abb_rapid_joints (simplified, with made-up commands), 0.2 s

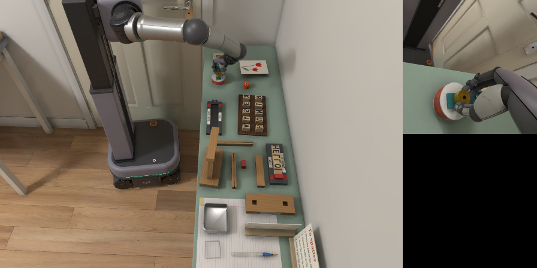R joints 105 30 36 84 -20 -55 -117, 444 -95 53, 1 0 -100, -59 81 0, 18, tips 13 23 104, 19 55 105, 5 52 105, -9 36 47. Torso joints 803. Base. Camera 234 -1249 1075, 7 61 -79, 99 -11 0
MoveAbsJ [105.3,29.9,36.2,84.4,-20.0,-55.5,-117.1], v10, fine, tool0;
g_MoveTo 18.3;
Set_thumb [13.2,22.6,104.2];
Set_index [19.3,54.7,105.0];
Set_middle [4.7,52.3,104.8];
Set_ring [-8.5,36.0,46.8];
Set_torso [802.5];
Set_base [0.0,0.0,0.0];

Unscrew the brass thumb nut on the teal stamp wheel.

MoveAbsJ [101.0,19.6,39.2,73.2,-29.1,-75.4,-138.4], v300, fine, tool0;
g_MoveTo 3.4;
Set_thumb [14.2,39.8,99.1];
Set_index [17.9,43.5,101.4];
Set_middle [5.3,45.5,102.2];
Set_ring [-8.5,35.9,47.0];
Set_base [0.0,0.2,0.0];
